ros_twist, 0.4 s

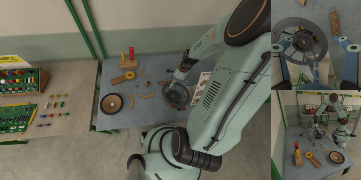R 398 -146 152, -4 0 -100, 65 -76 -3, 109, tips 0 -64 146, 53 31 147, -53 31 146. Base. Camera 34 203 751, 48 -5 -87, -10 -99 0

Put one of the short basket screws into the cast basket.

twist: {linear: {x: 0.129, y: 0.013, z: -0.001}, angular: {x: -0.01, y: -0.02, z: -0.15}}
gripper: {position: 0.079}
thumb: {thumb_x: 0.000, thumb_y: 0.027, thumb_z: -0.001}
index: {index_x: -0.032, index_y: -0.018, index_z: -0.006}
middle: {middle_x: 0.031, middle_y: -0.018, middle_z: -0.006}
cmd_vel: {linear: {x: 0.000, y: 0.000}, angular: {z: 0.000}}
